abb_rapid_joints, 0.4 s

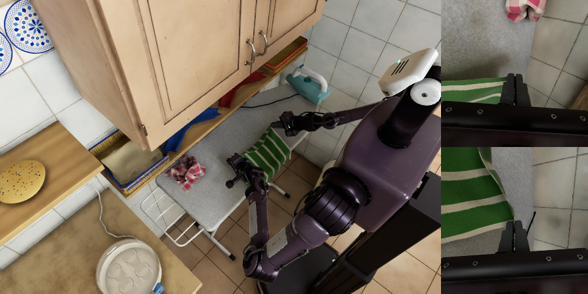R joints 2 56 -46 106 9 -32 -29, 515 -245 988, 78 10 -62, 62 -1 79, 2. L joints 13 31 -57 98 14 -40 -42, 535 55 988, 76 -23 -61, 62 -1 78, 1. Torso joints 944. Base. Camera 51 623 2140, 40 -42 -81, -74 -67 -2
T_ROB_R: MoveAbsJ [2.1,56.0,-45.7,105.8,9.1,-31.8,-28.7], vmax, fine, tool0;
T_ROB_R: g_MoveTo 1.8;
T_ROB_L: MoveAbsJ [12.9,31.0,-56.9,98.0,14.5,-40.0,-42.2], vmax, fine, tool0;
T_ROB_L: g_MoveTo 1.4;
Set_torso [944.0];
Set_base [0.0,0.0,0.0];

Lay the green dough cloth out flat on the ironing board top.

T_ROB_R: MoveAbsJ [10.1,49.2,-43.8,95.7,-5.2,-32.5,-24.6], vmax, fine, tool0;
T_ROB_R: g_MoveTo 0.0;
T_ROB_L: MoveAbsJ [17.7,25.4,-51.2,87.5,0.1,-39.9,-36.3], vmax, fine, tool0;
T_ROB_L: g_MoveTo 0.0;
Set_base [0.0,0.1,0.0];
